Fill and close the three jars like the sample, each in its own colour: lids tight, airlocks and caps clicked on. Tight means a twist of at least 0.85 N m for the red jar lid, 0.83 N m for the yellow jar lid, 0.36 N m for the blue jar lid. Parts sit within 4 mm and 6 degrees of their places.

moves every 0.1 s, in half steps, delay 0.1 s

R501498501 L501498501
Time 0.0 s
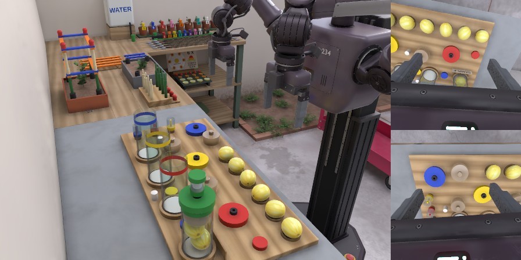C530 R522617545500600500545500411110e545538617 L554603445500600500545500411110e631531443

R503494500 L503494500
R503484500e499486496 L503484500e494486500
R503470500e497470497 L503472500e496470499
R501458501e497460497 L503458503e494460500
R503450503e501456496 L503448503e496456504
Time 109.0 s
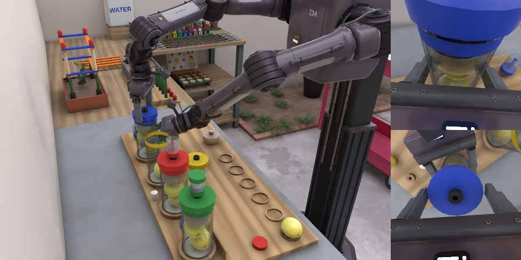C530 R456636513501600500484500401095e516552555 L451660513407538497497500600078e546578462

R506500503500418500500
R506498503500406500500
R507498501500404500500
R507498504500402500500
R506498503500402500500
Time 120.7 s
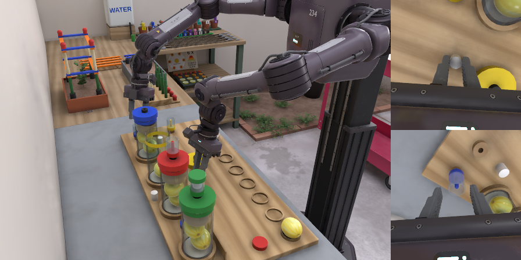C530 R443660548489597476592500460046e513558594 L501673480480597484440500580020e553573436

hold
L501468496
L499432490
L494402483
L492384475500500500500e503416480
L487376467e506388489
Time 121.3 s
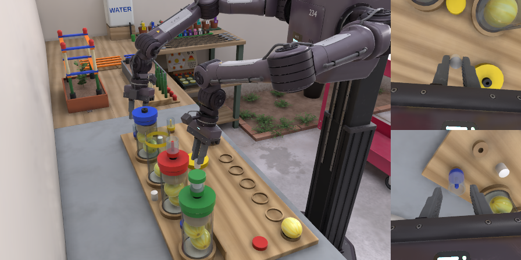C530 R443660548489597476592500460046e513558594 L500657477479597485440500580020e554566432

L486376463e513384493
L486378460e521392496
L482380456e528390503
L478390443e531418500
L471398431e533434499
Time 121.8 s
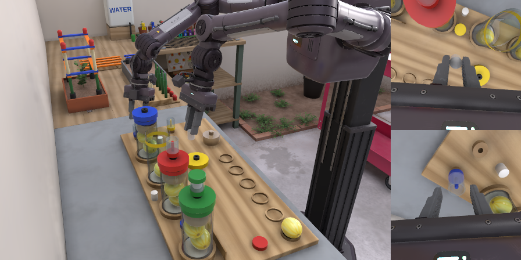C530 R443660548489597476592500460046e513558594 L495624466479597484441500580020e560535429

L464426415e524456499
L458454406e514482497
L466484421
L478500443
L490502473
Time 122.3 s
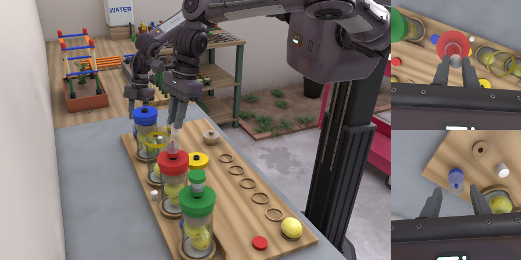C530 R443660548489597477592500460046e513559594 L485610445480597485440500580020e566525428

L500500494
hold
hold
hold
hold
hold
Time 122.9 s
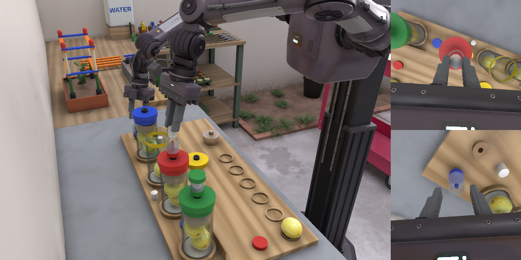C530 R443659548489597476592501460046e513558595 L484611443479597484440500580020e566526427

L503500500
hold
hold
L504506501
L504514501
L503522500
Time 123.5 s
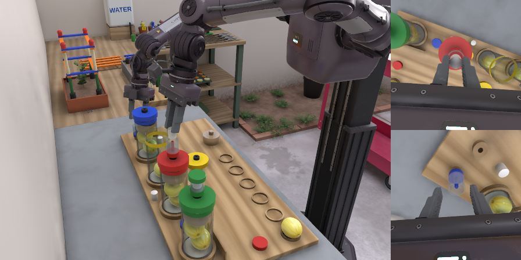C530 R443659548489597476592500460046e513558595 L484612443479597484440500580020e566526427

L503524500
L503520500
L503516500500500500510
hold
hold
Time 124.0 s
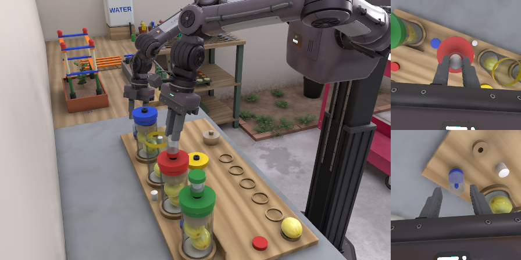C530 R443660548489597476592500460046e513558594 L484618443480597484440500580020e565529427

L503498500
hold
hold
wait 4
L506498500
hold
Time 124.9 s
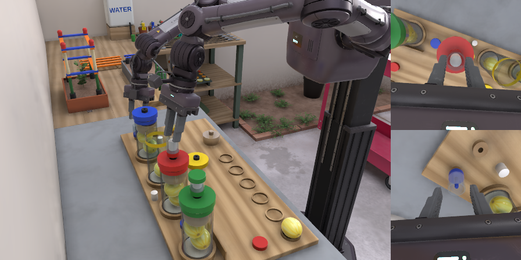C530 R443660548489597476592500460046e513558595 L484618443480597484440500580030e565529427

hold
hold
R500526492 L518486496
R497552483 L538478490501498501521
R500552483 L567486473501496501500
R500534489499500501474 L594502455500492500500e562498447
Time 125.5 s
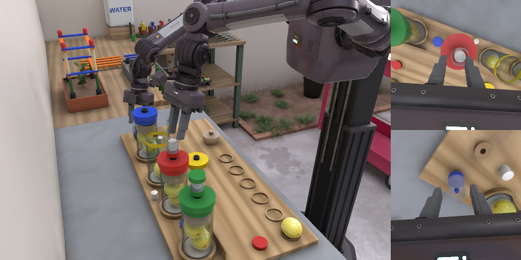C530 R442666546490597476592500460046e513563590 L488615442479597485440500580030e568528424

R503516494 L605518447500490500500e572506442
L606530448500490500500
R504500501 L602544452500488500500
L594558455500488500500
L585570458501488499500e558554462
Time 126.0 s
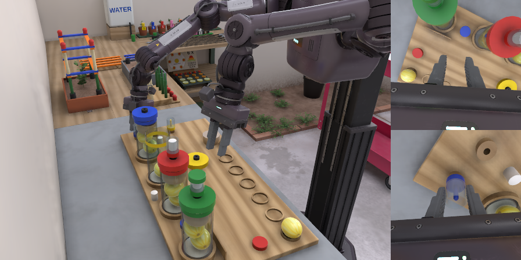C530 R442670544489596476592501460034e513567587 L514621429480596483433499574030e590531407

L581578462500486497500e558562465
L577584464499486499500e554572472
L571588464500488500500e560574478
L561590465500490500500e551564486
L548588469499492501500e537554492
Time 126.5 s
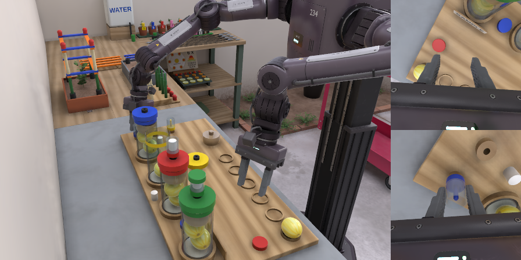C530 R442670544489596476592500460033e513567587 L536644418483597481424499565051e608549398

L528570478e517534497
L513546487500498500500e496516499
L503522497e490506501
hold
L501498501
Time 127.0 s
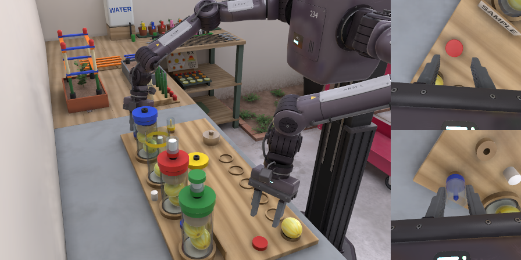C530 R442670544489596476592500460033e513567587 L542660412483597480422499562051e613558397

hold
hold
hold
L499498504
L497498506
hold
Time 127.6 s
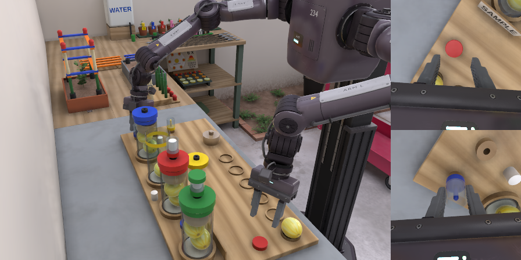C530 R442670544489596476592500460033e513567587 L542660412483597480422499562051e613558397

hold
L503498503
hold
R503486503
R503462503
R504428499
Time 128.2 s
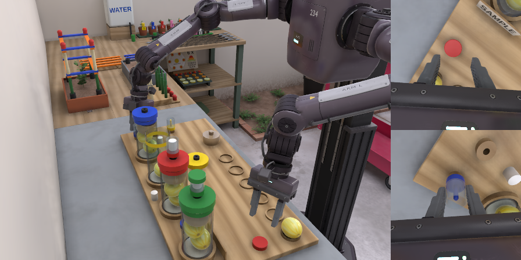C530 R442670544489596476592500460033e513566588 L542660412483597480422499562051e613558397

R507396493
R511378486
R517376475501500499500e504430501
R521380462e504434487
R526384449e506440480
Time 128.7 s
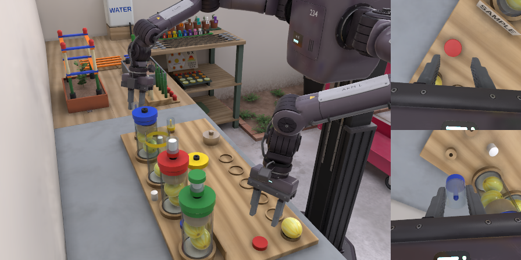C530 R443643541489596476592501460033e513550594 L542660412483597480422499562051e613558397

R531394438
R539408425 L501498501
R541436417
R541474414
R533506434
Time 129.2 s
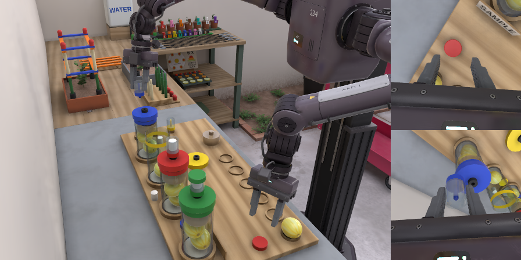C530 R452616522489597477592501460033e515537588 L542660412483597480422499562051e613558397

R517524466
R507524490
R503512503
hold
hold
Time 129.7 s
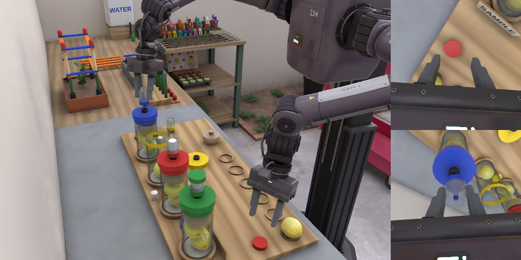C530 R456620512489597477592500460033e514539583 L542660412483597480422499562051e613558397

hold
hold
hold
R499500507
hold
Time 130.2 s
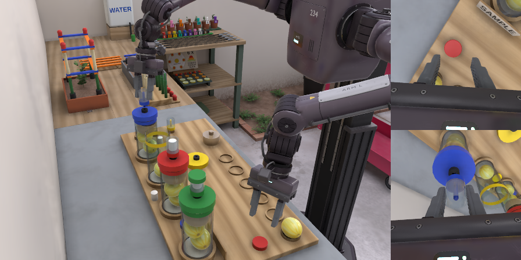C530 R456620512489597477592501460033e514539583 L542660412483597480422499562051e613558397

hold
hold
R503502503
R506508503
R504510504e499502490
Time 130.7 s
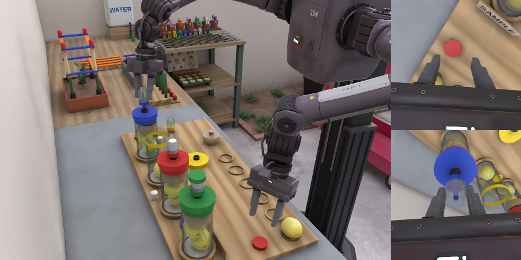C530 R456621513489597477592501460033e514539583 L542660412483597480422499562051e613558397

R503508503
R503510503
R503514503
R503514503
R503514503
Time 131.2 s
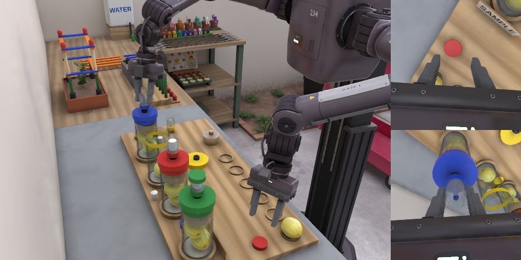C530 R456624513489597477592501460033e514540583 L542660412483597480422499562051e613558397

hold
R503504503
hold
hold
R503512503
R503520503
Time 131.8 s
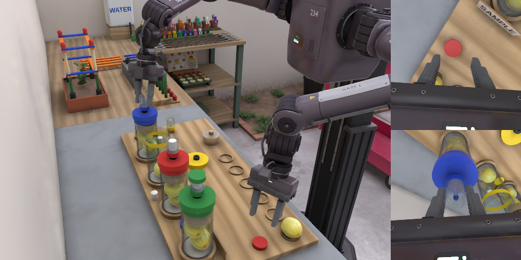C530 R456625513489597476592501460033e514541583 L542660412483597480422499562051e613558397

R503526503
R503532503
R503536503
hold
R503536503
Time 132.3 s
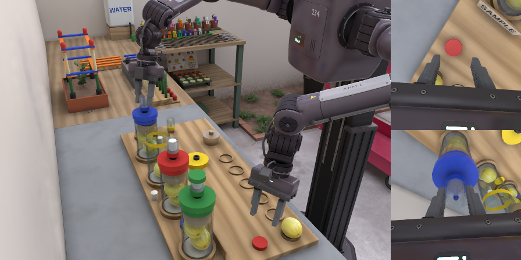C530 R456626513489596476592501460033e513542583 L542660412483597480422499562051e612558397

R503534503
R503524503
R503512503
R503504503
R503498503
R504496504
hold
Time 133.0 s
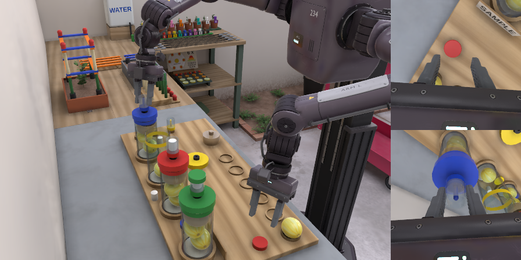C530 R456626512490597476592500460033e513542583 L542661412484597480422499562051e613558397

hold
hold
hold
R503498503
R503500503500500500513
hold
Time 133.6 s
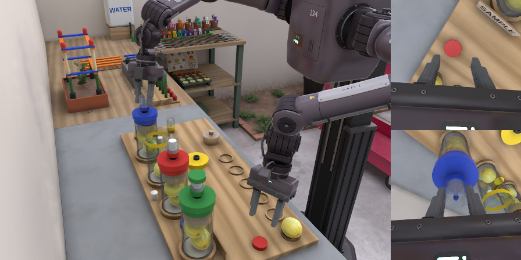C530 R456626513489597476592500460033e514542584 L542660412483597480422499562051e613558397

hold
hold
hold
hold
hold
hold
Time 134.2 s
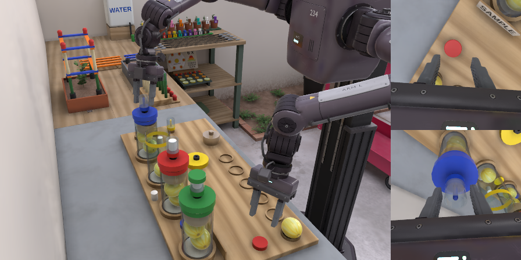C530 R456626513489597476592500460046e513542584 L542660412483597480422499562051e613558397

R506480509 L503522497
R508460514 L503548489
R510456521 L500564486
R514468531500500500486e507478521 L494564486
R520500551 L494550491
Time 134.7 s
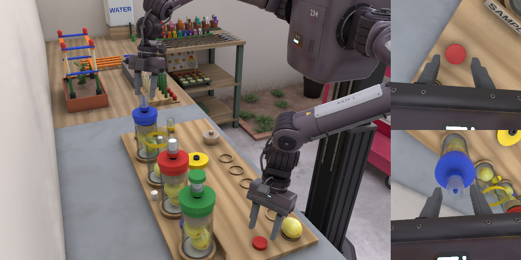C530 R457619516489597476592500460046e514538587 L542672410484597480422499562051e610560397

R525532571 L496532496497500500475
R527564572 L499512501
R524586564 L500502503500500500500
R521602550501500499500e498546527
R518604541e497544514
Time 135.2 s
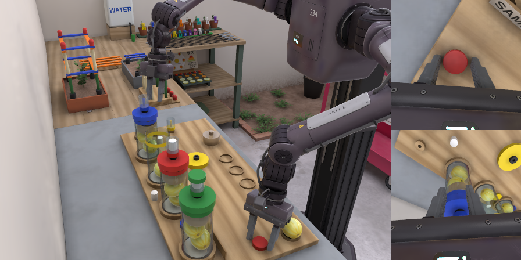C530 R463634532489597476592500460032e517542603 L541678409484597480422500562043e605562398

R515602535e497544508
R513596530e497546508
R507574521e496540499
R504548513e496526493 L501498501
R503522503e496514490
